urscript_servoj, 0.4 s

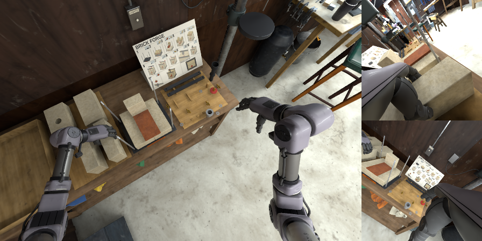R joints 9 20 132 37 -100 -7, 450 -270 361, 0 0 -100, 86 50 0, 96, tips 15 -12 123, 26 104 125, 5 107 125, -16 106 122, -40 102 103. L joints 4 31 83 65 -71 -68, 430 392 106, -1 0 -100, -53 85 0, 58, tips 15 -10 124, 24 -83 125, 5 -84 125, -14 -84 121, -36 -83 109. Torso joints 786. Base. Head 0 68. Camera 216 0 934, 37 0 -93, 0 -100 0
servoj([0.1515, 0.3530, 2.2958, 0.6381, -1.7450, -0.1285]) # right
rq_move(0) # right
set_thumb([0.015, -0.012, 0.123]) # right
set_index([0.026, 0.104, 0.125]) # right
set_middle([0.005, 0.107, 0.125]) # right
set_ring([-0.016, 0.106, 0.122]) # right
set_little([-0.040, 0.102, 0.103]) # right
servoj([0.0618, 0.5437, 1.4427, 1.1354, -1.2470, -1.1902]) # left
rq_move(101) # left
set_thumb([0.015, -0.010, 0.124]) # left
set_index([0.024, -0.083, 0.125]) # left
set_middle([0.005, -0.084, 0.125]) # left
set_ring([-0.014, -0.084, 0.121]) # left
set_little([-0.036, -0.083, 0.109]) # left
set_torso([0.786])
set_base([0.000, 0.000, 0.0000])
set_head([-0.0013, 1.1950])

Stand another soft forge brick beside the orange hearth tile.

servoj([0.1525, 0.3494, 2.2945, 0.6356, -1.7457, -0.1306]) # right
rq_move(1) # right
set_index([0.026, 0.106, 0.124]) # right
set_little([-0.039, 0.101, 0.104]) # right
servoj([0.0257, 0.6194, 1.5903, 1.1768, -1.2763, -1.0710]) # left
rq_move(141) # left
set_thumb([0.018, -0.049, 0.115]) # left
set_index([0.022, -0.061, 0.122]) # left
set_middle([0.005, -0.072, 0.123]) # left
set_ring([-0.014, -0.079, 0.121]) # left
set_little([-0.036, -0.080, 0.110]) # left
set_base([0.000, 0.000, 0.0005])
